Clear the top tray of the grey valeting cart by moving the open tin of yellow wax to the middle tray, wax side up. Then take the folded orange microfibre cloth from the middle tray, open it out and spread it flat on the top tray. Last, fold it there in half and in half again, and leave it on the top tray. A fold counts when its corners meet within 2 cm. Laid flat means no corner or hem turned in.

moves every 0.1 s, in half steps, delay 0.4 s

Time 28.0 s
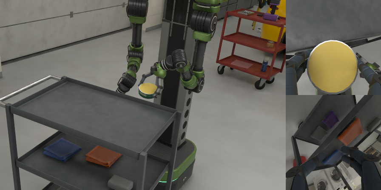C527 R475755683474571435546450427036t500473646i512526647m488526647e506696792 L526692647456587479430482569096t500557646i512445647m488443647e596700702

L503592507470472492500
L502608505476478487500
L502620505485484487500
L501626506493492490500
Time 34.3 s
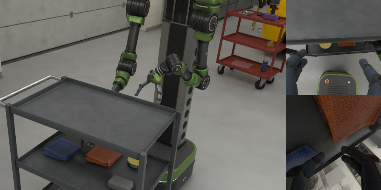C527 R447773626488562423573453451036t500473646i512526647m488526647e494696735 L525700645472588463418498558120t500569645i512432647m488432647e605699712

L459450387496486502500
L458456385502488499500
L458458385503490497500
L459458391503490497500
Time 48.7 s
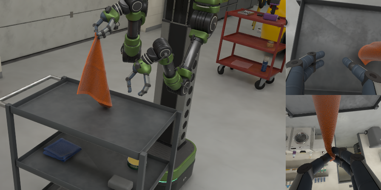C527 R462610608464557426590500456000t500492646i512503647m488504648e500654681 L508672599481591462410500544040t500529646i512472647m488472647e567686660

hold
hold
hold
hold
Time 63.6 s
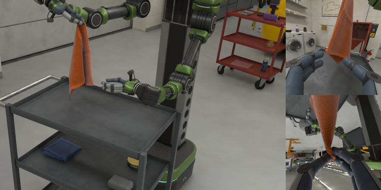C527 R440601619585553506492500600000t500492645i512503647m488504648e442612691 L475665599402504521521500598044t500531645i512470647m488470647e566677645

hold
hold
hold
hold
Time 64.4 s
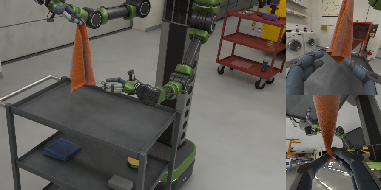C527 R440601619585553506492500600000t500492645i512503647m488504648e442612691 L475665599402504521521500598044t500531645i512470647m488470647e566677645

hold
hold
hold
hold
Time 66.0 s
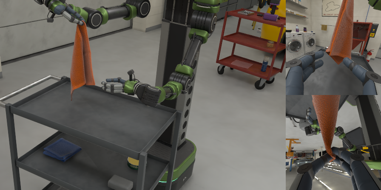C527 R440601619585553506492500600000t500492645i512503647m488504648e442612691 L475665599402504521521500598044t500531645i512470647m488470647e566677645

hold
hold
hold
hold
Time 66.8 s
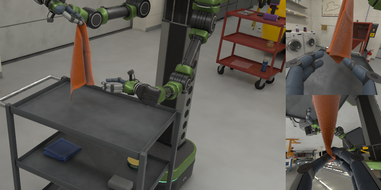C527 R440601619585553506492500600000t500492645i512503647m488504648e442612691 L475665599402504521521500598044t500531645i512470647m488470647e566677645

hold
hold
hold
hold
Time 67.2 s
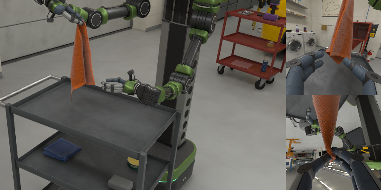C527 R440601619585553506492500600000t500492645i512503647m488504648e442612691 L475665599402504521521500598044t500531645i512470647m488470647e566677645

L483500501500504500500
L464502499500508500500
L449504499500510500500
L449506504500510500500
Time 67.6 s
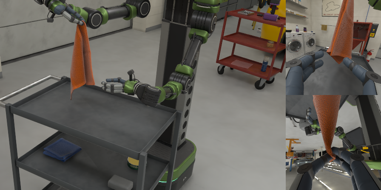C527 R440601619585553506492500600000t500492645i512503647m488504648e442612691 L475665599402504521521500598044t500531645i512470647m488470647e566677645

L455504512
R502498504 L462500522
L468498526
L469498529
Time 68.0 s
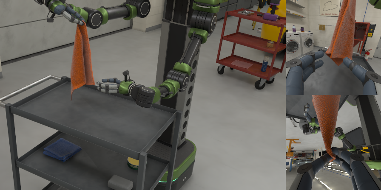C527 R440601619585553506492500600000t500492645i512503647m488504648e442612691 L468665598403503526526500597044t500531645i512470647m488470647e562673642

L472498526
L474500525
L483498516
hold
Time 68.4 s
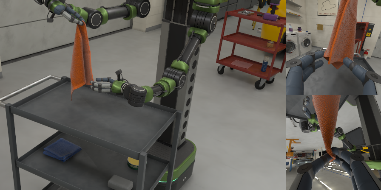C527 R440601619585553506492500600000t500492645i512503647m488504648e442612691 L461666602404503528528500596044t500531645i512470647m488470647e557670642

hold
hold
hold
hold
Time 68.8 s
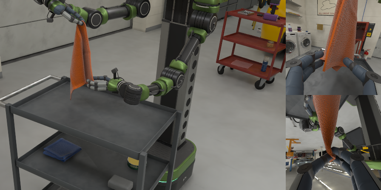C527 R440601619585553506492500600000t500492645i512503647m488504648e442612691 L457666605404503527527500596044t500531645i512470647m488470647e555670644

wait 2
Lt500496500i500504500m500504500
Lt500495500i500505500m500505500
Li500505500m500505500
L501498502t500496500i500505500m500505500
Lt500496500i500505500m500505500
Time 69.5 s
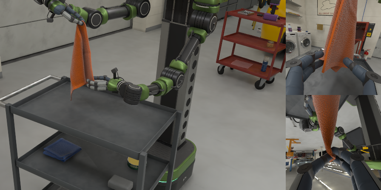C527 R440601619585553506492500600000t500492645i512503647m488504648e442612691 L457666605404503527527500596044t500531645i512470647m488470647e555670644

Lt500496500i500505500m500505500
Lt500496500i500505500m500505500
Lt500496500i500505500m500505500
Lt500496500i500505500m500505500
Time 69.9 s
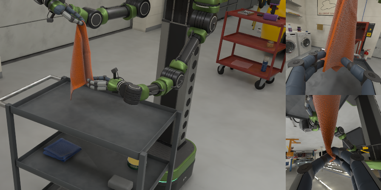C527 R440601619585553506492500600000t500492645i512503647m488504648e442612691 L457666605404503527527500596032t500525645i512476647m488476647e555670644

Lt500496500i500505500m500505500
Lt500496500i500505500m500505500
Lt500496500i500505500m500505500
Lt500496500i500505500m500505500
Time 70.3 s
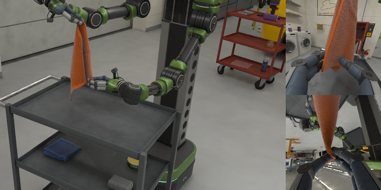C527 R440601619585553506492500600000t500492645i512503647m488504648e442612691 L456666605404503527527500596021t500520645i512482647m488482647e555670644

Lt500496500i500505500m500505500
Lt500496500i500505500m500505500
Lt500496500i500505500m500505500
Lt500496500i500505500m500505500
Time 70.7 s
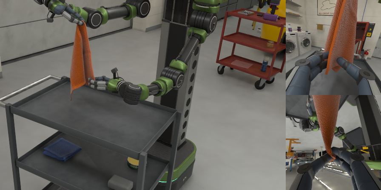C527 R440601619585553506492500600000t500492645i512503647m488504648e442612691 L456666605404503527527500596011t500515645i512487647m488487647e555670644

Lt500496500i500505500m500505500
Lt500495500i500506500m500506500
Li500506499
Lt500497499i500504499m500503499
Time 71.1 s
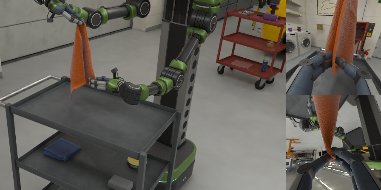C527 R440601619585553506492500600000t500492645i512503647m488504648e442612691 L456666605404503527527500596001t500511645i512493647m488493647e555670644

Lt500487494i500511495m500511495
Lt500478488i500519490m500518490
Lt500472484i500523487m500522488
hold
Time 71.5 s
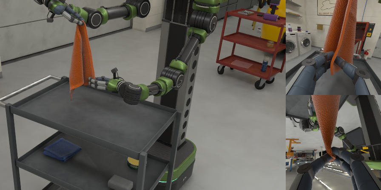C527 R440601619585553506492500600000t500492645i512503647m488504648e442612691 L456666605404503527527500596000t500510647i512495648m488495648e555670644

Lm500521488
hold
L502498499
hold
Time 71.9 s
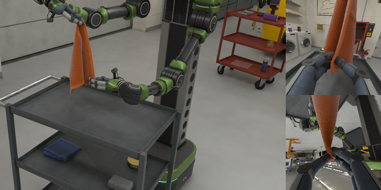C527 R440601619585553506492500600000t500492645i512503647m488504648e442612691 L456666605404503527527500596000t500509646i512496648m488497647e555670644

L500498500
hold
hold
L501498502
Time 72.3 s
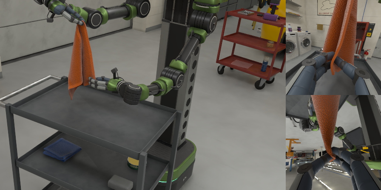C527 R440601619585553506492500600000t500492645i512503647m488504648e442612691 L456666605404503527527500596000t500509646i512496648m488497647e555670644

hold
L500498500
hold
hold
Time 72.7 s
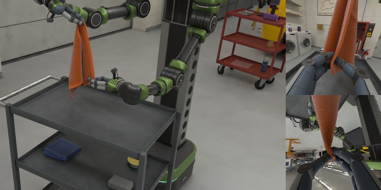C527 R440601619585553506492500600000t500492645i512503647m488504648e442612691 L456666605404503527527500596000t500509646i512496648m488497647e555670644

hold
L503498501
hold
hold
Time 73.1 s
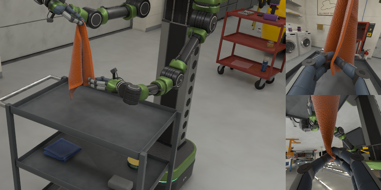C527 R440601619585553506492500600000t500492645i512503647m488504648e442612691 L456666605404503527527499596000t500509646i512496648m488497647e555670643

hold
hold
hold
hold
hold
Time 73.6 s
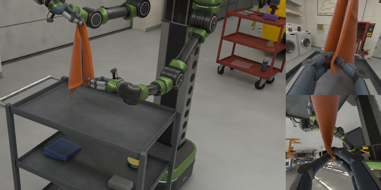C527 R440601619585553506492500600000t500492645i512503647m488504648e442612691 L456666605404503527527500596000t500509646i512496648m488497647e555669643

hold
R507502515499508498500 L521484508498496496500
R511504530500516496500 L544470515498492492500
R517508547499526494500 L573452524499486487500
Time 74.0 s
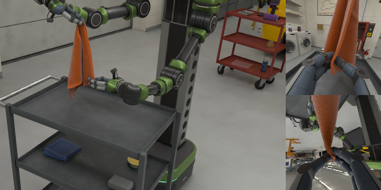C527 R440601619585553506492500600000t500492645i512503647m488504648e442612691 L456666604404503527527500596000t500509646i512496648m488497647e555669643

R523508560499532494500 L591440531498484486500
R524512568498536492500 L604432534497482484500
R526514572498536492500 L607430537496482482500
R530516574498536490500 L604430540498482481500
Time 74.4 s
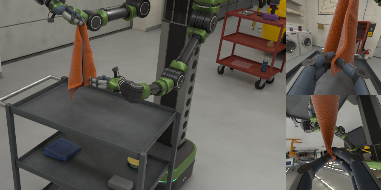C527 R440602620585552503496500600000t500492645i512503647m488504648e441618692 L459664605403506525525500597000t500509646i512496648m488497647e557672645

R530520576498534490500 L603430543498482481500
R534524579498534490500 L599432549499484483500
R536526584498532490500 L598432556499486483500
R540532587496530491500 L595436564501486484500
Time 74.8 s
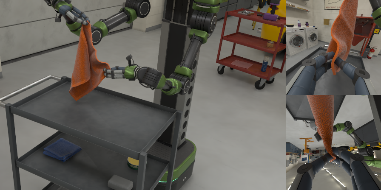C527 R444604631586549484518501598000t500492645i512503647m488504648e441639699 L476653610402516514514499599000t500509646i512496648m488497647e567682652

R544536592496528491500 L593438569503486483500
R546540596496526491500 L589440574504486485500
R547542597495524489500 L586442577504488485500
R549544598493522490500 L583442581504492485500
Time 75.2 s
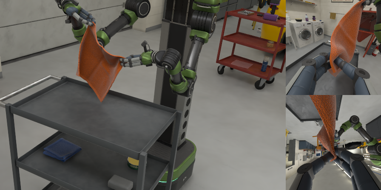C527 R450608644583543465539501592000t500492645i512502647m488504648e444657710 L494642618404528503503499600000t500509646i512496648m488497647e574686655

R548544595494520492500 L580446578504496485500
R541536580497518493500 L568454566504500485500
R532528560498514495500 L551466549505504487500
R518516534 L529480529505504491500
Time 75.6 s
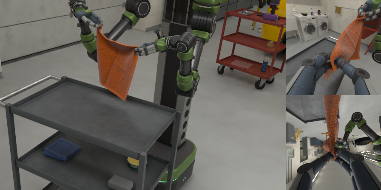C527 R457615660578537449555501584000t500492645i512502647m488504648e450674723 L510631630407537495494497600000t500508646i512496648m488497647e578687654

R508506514499502498500 L512490512
R502500504
hold
hold
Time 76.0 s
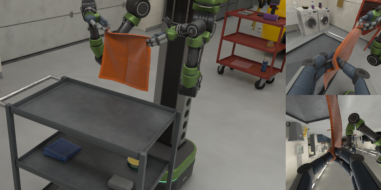C527 R465621674572531438565500576000t500492645i512502647m488504648e459685736 L522623643411546494492496600000t500508646i512496648m488497647e579682647

hold
hold
R499500503
hold
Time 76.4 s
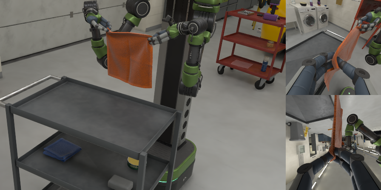C527 R466622676572531438565500576000t500492645i512502647m488504648e461687738 L523622644412547496493494600000t500508646i512496648m488497647e579681645

hold
hold
hold
hold
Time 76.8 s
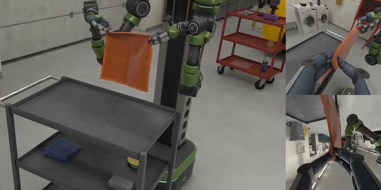C527 R466622676572531438565500576000t500492645i512502647m488504648e461687738 L523622644412547496493494600000t500508646i512496648m488497647e579681645

hold
hold
hold
hold
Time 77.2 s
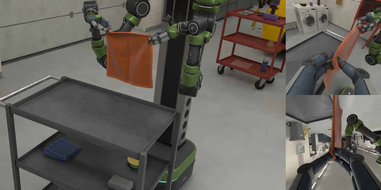C527 R465623676572531438565500576000t500492645i512502647m488504648e461687738 L523622644412547496493494600000t500508646i512496648m488497647e579681645

hold
hold
hold
hold
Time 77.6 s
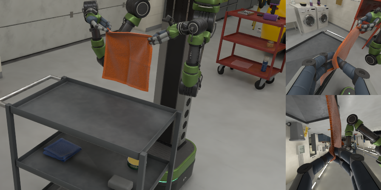C527 R465623676572531438565500576000t500492645i512502647m488504648e461687738 L523622644412547496493494600000t500508646i512496648m488497647e579681645

hold
hold
hold
hold
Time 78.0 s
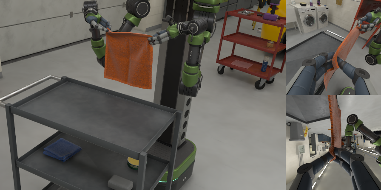C527 R466623676572531438565500576000t500492645i512502647m488504648e461687738 L523622644412547496493494600000t500508646i512496648m488497647e579681645

hold
hold
hold
hold
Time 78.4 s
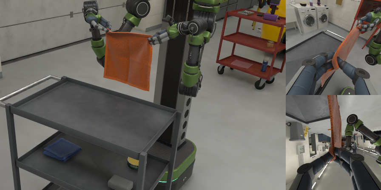C527 R466623676572531438565500576000t500492645i512502647m488504648e461687738 L523622644412547496493494600000t500508646i512496648m488497647e579681645

hold
hold
hold
hold
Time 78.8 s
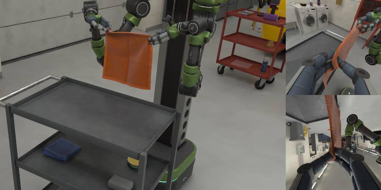C527 R466623676572531438565500576000t500492645i512502647m488504648e461687738 L523622644412547496493494600000t500508646i512496648m488497647e579681645

hold
hold
hold
hold
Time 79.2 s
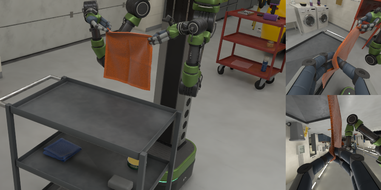C527 R466623676572531438565500576000t500492645i512502647m488504648e461687738 L523622644412547496493494600000t500508646i512496648m488497647e579681645

hold
hold
hold
hold
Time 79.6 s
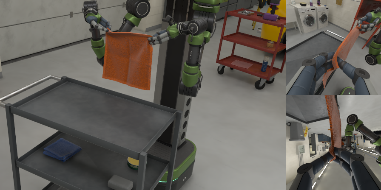C527 R466623676572531438565500576000t500492645i512502647m488504648e461687738 L523622644412547496493494600000t500508646i512496648m488497647e579681645

hold
hold
hold
hold
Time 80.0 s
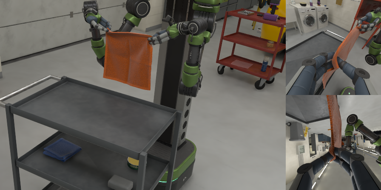C527 R466623676572531438565500576000t500492645i512502647m488504648e461687738 L523622644412547496493494600000t500508646i512496648m488497647e579681645

hold
hold
hold
hold
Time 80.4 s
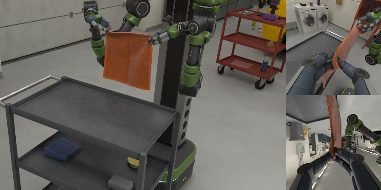C527 R466623676572531438565500576000t500492645i512502647m488504648e461687738 L523622644412547496493494600000t500508646i512496648m488497647e579681645

hold
hold
hold
R501524502501502502500 L503524501505500502500
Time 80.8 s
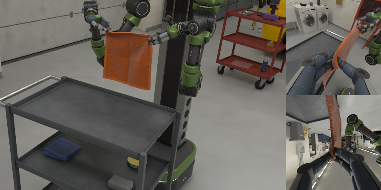C527 R466623676572531438565500576000t500492645i512502647m488504648e461687738 L523622644412547496493494600000t500508646i512496648m488497647e579681645

R501554502501504502500 L502554499511498504500
R501586502503506503500 L502586499516494506500
R501604502503508503500 L503604501514490507500
R501614502504508505500 L503616501511486506500
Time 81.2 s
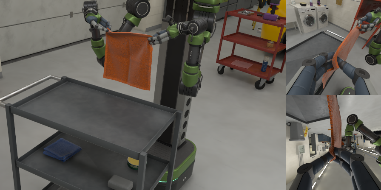C527 R465623676572531438565500576000t500492645i512502647m488504648e461687738 L523622644412547496493494600000t500508646i512496648m488497647e579681645

R500618500504508505500 L501620502506482504500
R497618493505508506500 L498618495499478498500
R490616483505510506500 L492614486491476491500
R480606465506510508500 L481604467487478482500
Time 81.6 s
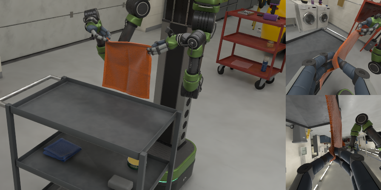C527 R465638676569533436568500573000t500492645i512502647m488504648e473694744 L523638643410544497489486598000t500508646i512496647m488497647e584691661

R470594448508510507500 L470594448485480476500
R460578428509508509500 L460576426488486475500
R454564413510508508500 L452562414492490477500
R449550407511508510500 L448548405498494481500
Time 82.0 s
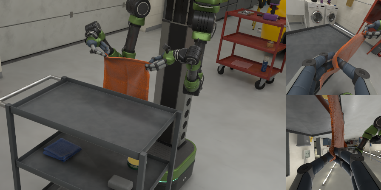C527 R464659674565537433572500570000t500492645i512502647m488504648e491699754 L522659642412545485476487596000t500508646i512496647m488497647e591699687

R447540403510510508500 L446540401501496484500
R447534403509510509500 L445534400502498486500
R446530401509510509500 L445530400502498486500
R445528400508510507500 L444526398503500483500
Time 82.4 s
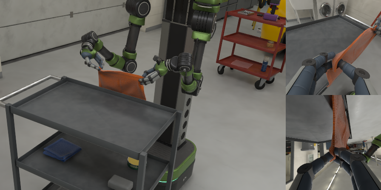C527 R457674661560543433575499567000t500492645i512502647m488504648e493700754 L515673629421556475468497595000t500508646i512496648m488497647e590699687

R443524399508510507500 L444522396503500483500
R442522397508510507500 L443520394503500483500
R442520397506510508500 L443518394503500483500
R443520399505510506500 L443518394505502482500
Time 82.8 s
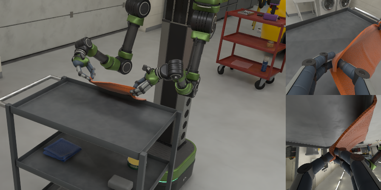C527 R447681643554550433578499563000t500492645i512502647m488504648e485697745 L505681611427564475467498594000t500508646i512496648m488497647e583696674

R443520399507510506500 L443516394505502482500
R443518399507512506500 L443516394505500482500
R443516400507512506500 L444514398504498485500
R452512414505510506500 L453510412503498488500
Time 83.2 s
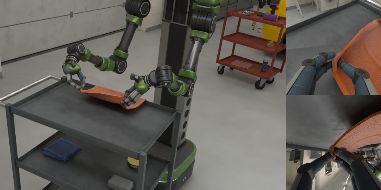C527 R437686625549556433581499559000t500492645i512502647m488504648e477692733 L495686593434572478468499595000t500508646i512496647m488497647e574688659

R461508434 L464506431500498491500
R476502462502506504500 L479498459
R488496483
L499490494
